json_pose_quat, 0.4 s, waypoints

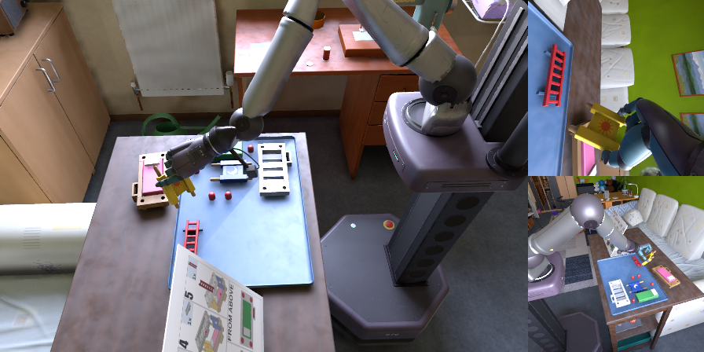R 693 73 143, 58 -35 -74, 65 75 16, 44, tips 15 11 124, 15 94 127, 6 45 63, -10 43 56, -22 42 50. Base. Camera 478 681 872, -1 -63 -77, -100 2 -1
{"arm": {"position": [0.693, 0.073, 0.143], "rotation": [0.360, 0.352, 0.863, -0.054], "gripper": 0.044, "thumb": [0.015, 0.011, 0.124], "index": [0.015, 0.094, 0.127], "middle": [0.006, 0.045, 0.063], "ring": [-0.010, 0.043, 0.056], "little": [-0.022, 0.042, 0.050]}, "base": [0.000, 0.000, 0.000]}

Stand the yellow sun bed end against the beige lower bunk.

{"arm": {"position": [0.754, -0.019, 0.183], "rotation": [0.466, 0.460, 0.716, -0.244], "gripper": 0.029, "thumb": [0.016, 0.034, 0.122], "index": [0.016, 0.075, 0.128]}}
